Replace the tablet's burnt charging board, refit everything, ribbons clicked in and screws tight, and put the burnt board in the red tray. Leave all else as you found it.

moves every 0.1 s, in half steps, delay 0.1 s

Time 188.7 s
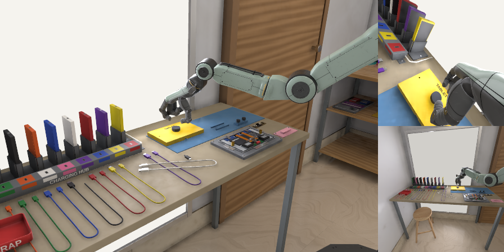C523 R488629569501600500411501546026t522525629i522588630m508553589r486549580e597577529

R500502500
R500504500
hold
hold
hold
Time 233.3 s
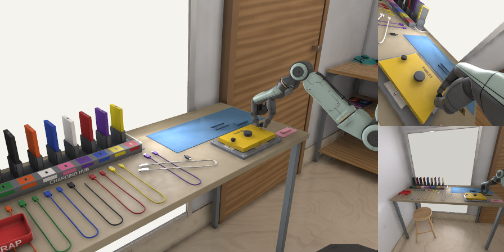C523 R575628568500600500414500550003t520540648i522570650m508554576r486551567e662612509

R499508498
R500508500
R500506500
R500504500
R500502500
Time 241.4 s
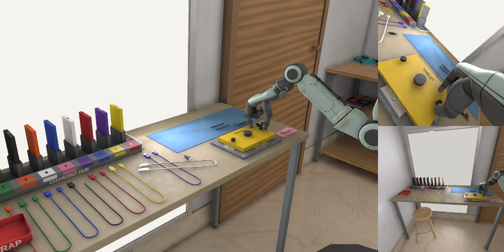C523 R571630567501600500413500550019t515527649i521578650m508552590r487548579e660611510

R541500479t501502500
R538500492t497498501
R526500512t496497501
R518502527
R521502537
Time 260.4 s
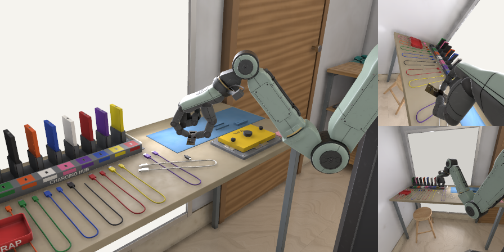C523 R504602476492600500401492513008t523536629i524573631m508554576r487551567e600606464

B563500500
B562500500
B560500499
B557500499
B554500499
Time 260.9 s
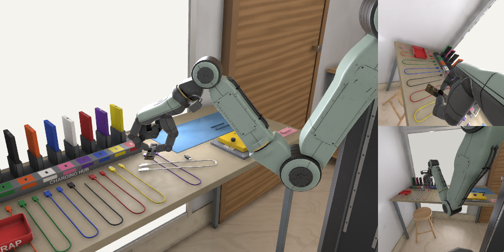C523 R477603454492600501401492513008t523536629i524573631m508554576r487551567e574606442

B550500500
B547500500
B542500500
B535500500
B529500500
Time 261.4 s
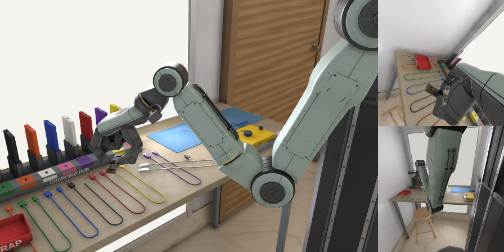C523 R456603437492600501401492513008t523536629i524573631m508554576r487551567e553606425

B523500499
B517500499
B510500500
hold
hold
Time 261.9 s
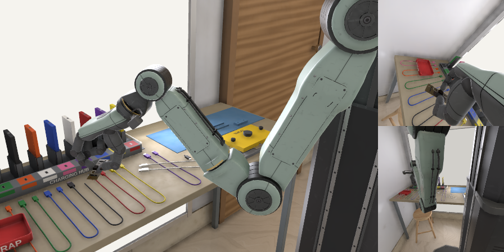C523 R447603430492600501401492513008t523536629i524573631m508554576r487551567e544606417

R498498500 B500500500
R487502495
R466508489
R446514485
R430520482
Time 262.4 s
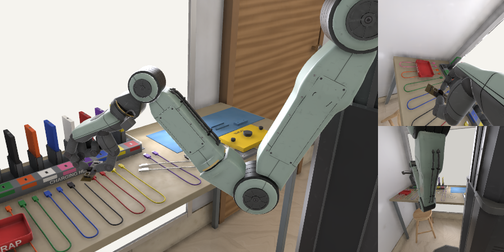C523 R442604429492600501401492514008t523536629i524573631m508554576r487551567e541605417

R417526477
R409530473
R408534473
R408538473
R409540473
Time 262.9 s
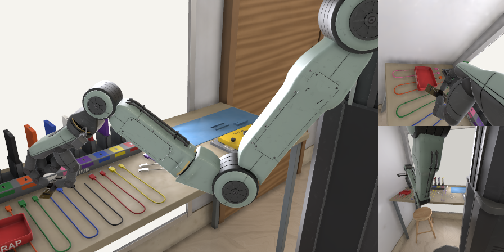C523 R418612422493600501401493513008t523536629i524573631m508554576r487551567e529600415

R409542473
R409542473
R417542475
R429540479
R450536486
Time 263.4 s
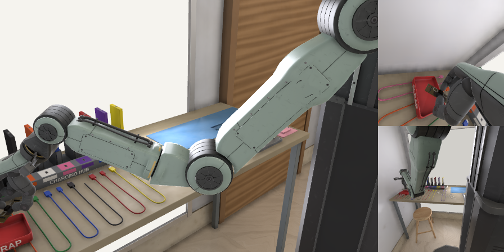C523 R396623416493600501401493513008t523536629i524573631m508554576r487551567e513590413

R469532492
R487528495
R496524499500502502500
R500518500
R500510500
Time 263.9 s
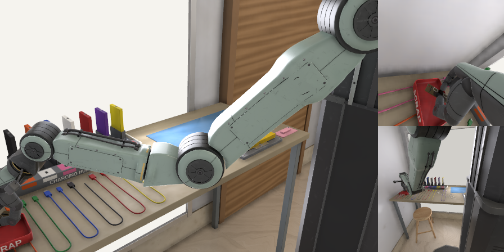C523 R388632413493600500401493514008t523536629i524573631m508554576r487551567e508585412

hold
hold
hold
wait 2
R498506498
R496512497500502500500
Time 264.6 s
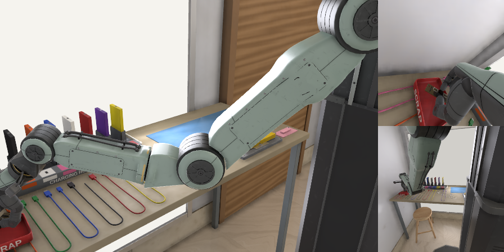C523 R388633413492600500401492514008t523536629i524573631m508554576r487551567e509586412

R496520497
R498526498
R500530498
R500528500
R502522500
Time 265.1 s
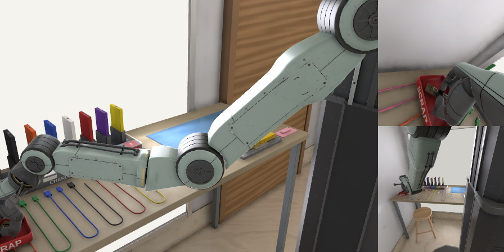C523 R387640413493600501401493515008t523536629i524573631m508554576r487551567e508585411

R500514500
hold
R500500500
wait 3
Rt500503499i501497499
Rt499500500i500499500
